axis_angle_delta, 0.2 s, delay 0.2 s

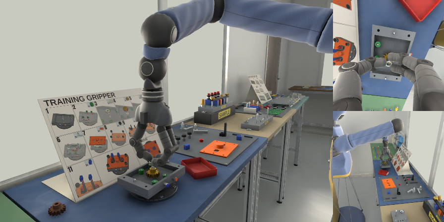R 585 175 77, 1 1 -100, -100 -9 -1, 5, tips 0 -16 159, 15 7 160, -15 16 161. Base. Camera 185 647 342, 59 -79 -19, -80 -60 -1

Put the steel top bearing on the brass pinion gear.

position: 0.0 -0.1 -0.2; rotation: 0.97 -0.26 -0.01 0.4; gripper: 0.2; thumb: 0.0 0.2 -0.1; index: 0.0 0.0 0.0; middle: 0.0 -0.3 -0.1
base: 0.0 0.0 0.0
